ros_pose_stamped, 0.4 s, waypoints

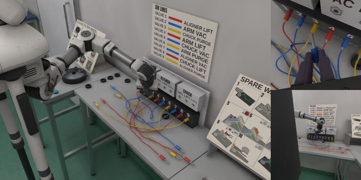R 756 -169 124, 41 28 -87, 55 -84 -1, 13. Camera -101 -963 917, 57 60 -55, 72 -69 -1
pose: {position: {x: 0.7564, y: -0.1690, z: 0.1238}, orientation: {x: -0.927, y: -0.274, z: -0.245, w: 0.077}}
gripper: {position: 0.0126}

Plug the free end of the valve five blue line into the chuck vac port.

pose: {position: {x: 0.7474, y: -0.2760, z: 0.1501}, orientation: {x: -0.965, y: -0.053, z: -0.257, w: 0.016}}
gripper: {position: 0.0000}
